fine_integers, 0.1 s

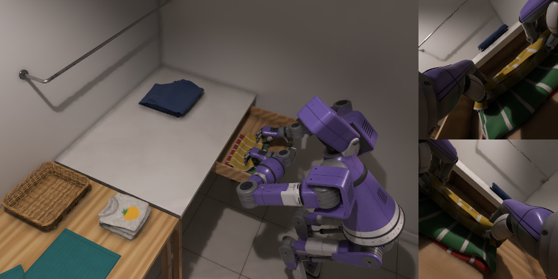R 507 -211 760, 44 4 -90, 87 23 44, 0, tips 15 39 125, 20 54 127, 4 53 126, -12 47 122. L 492 -46 759, 43 4 -90, -90 5 -43, 0, tips 15 -38 125, 22 -51 126, 4 -51 127, -13 -47 122. Base. Camera 122 1119 2032, 34 -64 -69, -86 -51 5
50745,-21103,76005,17159,21806,4438,0,1548,3899,12490,2027,5401,12651,399,5299,12638,-1244,4744,12184,49181,-4591,75939,-19122,19928,-3920,0,1531,-3796,12468,2179,-5123,12596,431,-5079,12688,-1279,-4703,12150,0,0,0

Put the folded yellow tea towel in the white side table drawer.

51238,-21081,75792,17163,21798,4437,0,1978,7715,10434,1923,2911,11469,492,3998,11938,-1222,4724,12115,49612,-4597,75754,-19124,19935,-3923,0,1963,-7531,10498,1819,-2731,11395,510,-3595,11862,-1268,-4662,12111,7,0,0
